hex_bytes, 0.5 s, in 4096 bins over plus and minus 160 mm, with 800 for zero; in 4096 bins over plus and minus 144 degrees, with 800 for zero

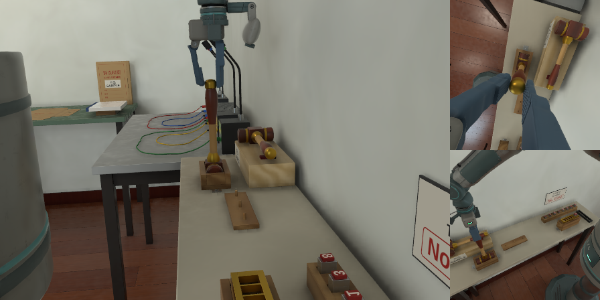R -24 79 1000, 0 100 0, 100 0 4, 28. Base. Camera 1155, -1 24 97, 100 3 0

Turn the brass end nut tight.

7DB8027F47FB8038BCC74800800800
